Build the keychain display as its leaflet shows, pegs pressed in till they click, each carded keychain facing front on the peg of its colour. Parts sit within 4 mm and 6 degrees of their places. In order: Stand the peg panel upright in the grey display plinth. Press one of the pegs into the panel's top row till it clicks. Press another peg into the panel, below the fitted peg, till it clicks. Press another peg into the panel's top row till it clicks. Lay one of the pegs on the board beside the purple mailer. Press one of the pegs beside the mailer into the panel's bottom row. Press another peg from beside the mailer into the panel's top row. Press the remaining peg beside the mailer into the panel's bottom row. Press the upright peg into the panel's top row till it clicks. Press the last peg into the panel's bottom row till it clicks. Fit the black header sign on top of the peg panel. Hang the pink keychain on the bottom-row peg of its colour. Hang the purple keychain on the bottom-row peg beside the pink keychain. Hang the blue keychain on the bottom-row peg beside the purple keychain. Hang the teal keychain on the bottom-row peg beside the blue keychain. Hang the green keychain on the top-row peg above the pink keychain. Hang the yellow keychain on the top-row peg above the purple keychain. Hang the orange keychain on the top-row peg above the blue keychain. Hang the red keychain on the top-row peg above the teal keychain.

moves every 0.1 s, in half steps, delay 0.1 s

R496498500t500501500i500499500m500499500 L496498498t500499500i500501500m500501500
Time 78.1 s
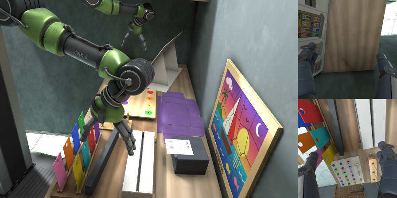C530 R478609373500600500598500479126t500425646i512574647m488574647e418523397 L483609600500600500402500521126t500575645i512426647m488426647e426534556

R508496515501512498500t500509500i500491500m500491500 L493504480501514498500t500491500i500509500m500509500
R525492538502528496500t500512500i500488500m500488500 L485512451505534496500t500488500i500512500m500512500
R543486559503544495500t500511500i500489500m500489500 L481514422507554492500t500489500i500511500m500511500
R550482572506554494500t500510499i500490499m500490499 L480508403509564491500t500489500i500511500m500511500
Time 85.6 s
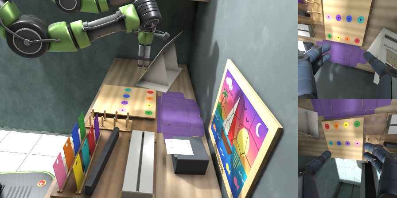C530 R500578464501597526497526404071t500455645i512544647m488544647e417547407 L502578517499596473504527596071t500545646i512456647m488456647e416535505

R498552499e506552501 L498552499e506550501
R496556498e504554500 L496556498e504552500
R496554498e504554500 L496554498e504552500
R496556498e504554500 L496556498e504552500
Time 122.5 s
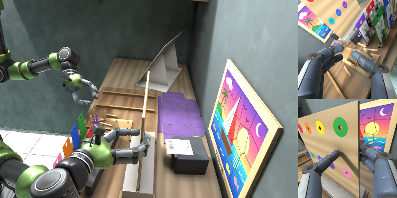C530 R500594363585500553553500415030t500475645i512523647m488523647e391609365 L448621451576527441441565452017t500518645i512484647m488484647e334618497

L465554536419492545500
L472562530420492543500
L485566524424492541500
L505562503443494530500
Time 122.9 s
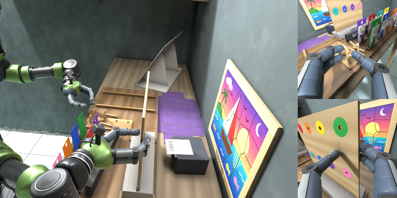C530 R500594363585500553553500415030t500475645i512523647m488523647e391609365 L443630456573518434432522430017t500518645i512483647m488483647e328617495

L525552484465496518500
L534536471
L532524470
L522512480
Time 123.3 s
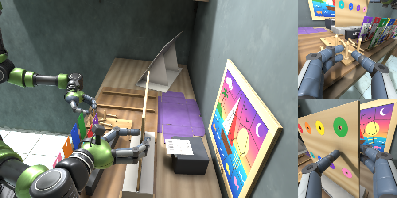C530 R500594363585500553553500415030t500475645i512523647m488523647e391609365 L446638454573512433432500426017t500518645i512483647m488483647e332618495

hold
L502500496
hold
hold
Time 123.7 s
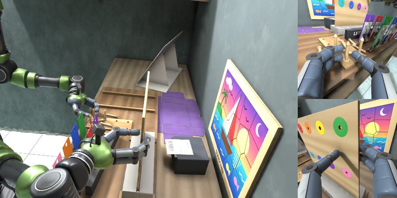C530 R500594363585500553553500415030t500475645i512523647m488523647e391609365 L448639452573512433432500426017t500518645i512483647m488483647e334618496

hold
hold
hold
R498496504 L498498504
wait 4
L502502501t500496500i500505500m500505500
L503504499
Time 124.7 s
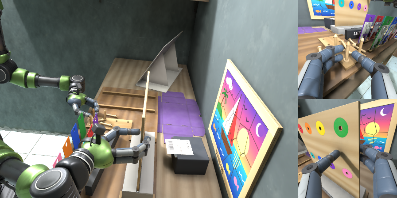C530 R500594363585500553553500415030t500475645i512523647m488523647e391609365 L448639452573512433432500426017t500518645i512483647m488483647e335618496

Lt500496500i500505500m500505500
Lt500495500i500505500m500505500
L499498502i500505500m500505500
L499498502t500495500i500505500m500505500
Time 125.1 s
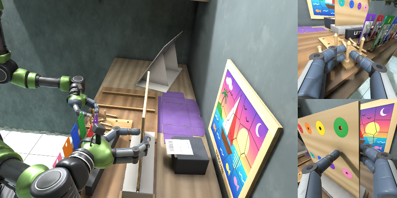C530 R500594363585500553553500415030t500475645i512523647m488523647e391609365 L449640452573512433432500426007t500513645i512489647m488489647e335618496

Lt500498499i500502499m500502499
Lt500495498i500504498m500504498
L497492501t500494497i500505497m500505497
L497482501
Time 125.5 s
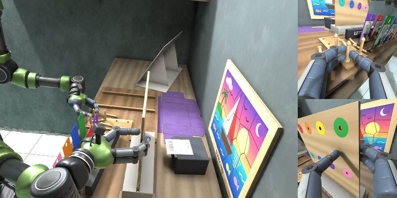C530 R500594363585500553553500415030t500475645i512523647m488523647e391609365 L449639452573512433432500426005t500512646i512490647m488490647e335618496

L502460496503504495500t500493497i500506498m500506498
L508438489508510486500
L522418471516520470500
L534410454523528458500
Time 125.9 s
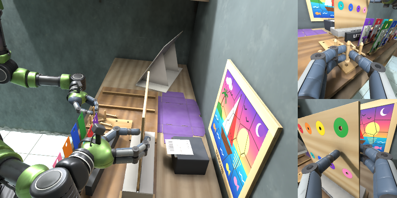C530 R500594363585500553553500415030t500475645i512523647m488523647e391609365 L449635451572511432431503428004t500511645i512490647m488491647e336618496

L546408436528534449500
L552412421529536445500
L557416410532538445500
L558418402532538445500
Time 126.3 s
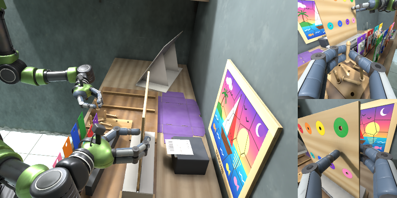C530 R500594363585500553553500415030t500475645i512523647m488523647e391609365 L456621442562505422424530442004t500511645i512490647m488491647e348618496

L560420394533536443500
L559424386533536443500
L558426379531536442500
L557426374531536442500
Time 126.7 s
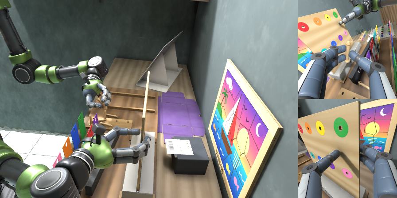C530 R500594363585500553553500415030t500475645i512523647m488523647e391609365 L465608426546502411429561465004t500511645i512490647m488491647e368614493

L554426370531534442500
L553426367533534443500
L552426366533534443500
L552426366533534443500
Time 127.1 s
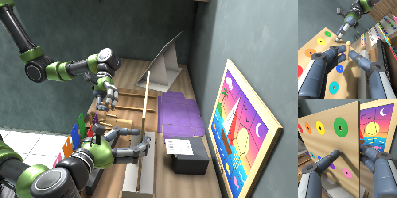C530 R500594363585500553553500415030t500475645i512523647m488523647e391609365 L474597405529506405449585490004t500511645i512490647m488491647e387605483

L550428366533534443500
L547430366530534444500
L549436374528530447500
L550446391525526454500
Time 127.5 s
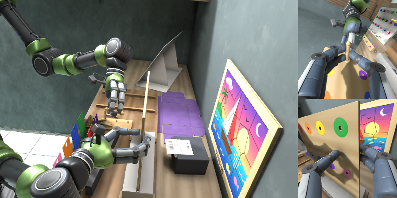C530 R500594363585500553553500415030t500475645i512523647m488523647e391609365 L482587383514516402478597513004t500511645i512490647m488491647e404589469

L552462426519516469500
L546478461511508483500
L533492488
hold
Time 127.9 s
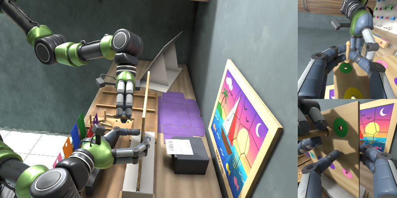C530 R500594363585500553553500415030t500475645i512523647m488523647e391609365 L490580368506525403500597525004t500511645i512490647m488491647e413571458

hold
hold
hold
L498498504500500496500
L502500505499500493500
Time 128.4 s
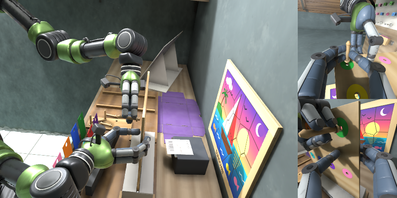C530 R500594363585500553553500415030t500475645i512523647m488523647e391609365 L493580368506526404501597526004t500511645i512490647m488491647e414568457

L503500506
L506500506
L507498504
L508498502
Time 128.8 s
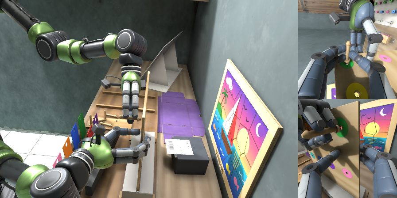C530 R500594363585500553553500415030t500475645i512523647m488523647e391609365 L493580368507526404503597526004t500511645i512490647m488491647e414569457

L506498501
L506498501
hold
Rm500499499
